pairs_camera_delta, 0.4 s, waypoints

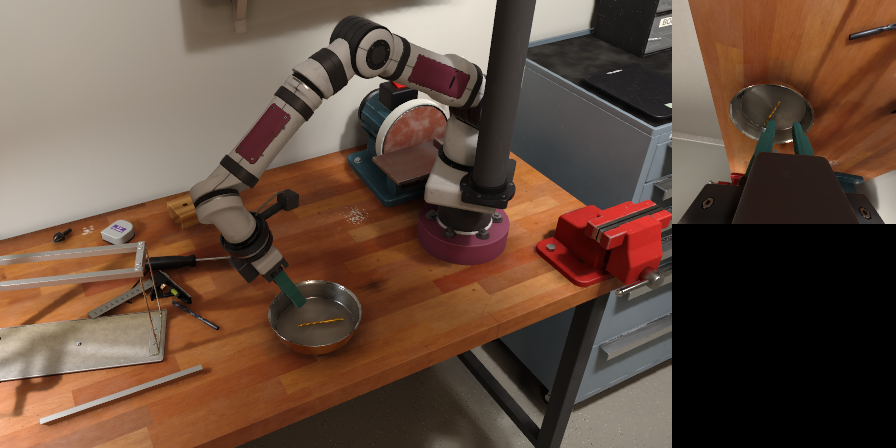R -69 109 1040, 36 58 73, -58 -48 66, 24. Camera 791, -1 -80 -60

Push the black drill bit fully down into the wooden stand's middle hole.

position x=-26 y=-6 z=+1 rotation rx=-4.6 ry=-21.6 rz=-10.0
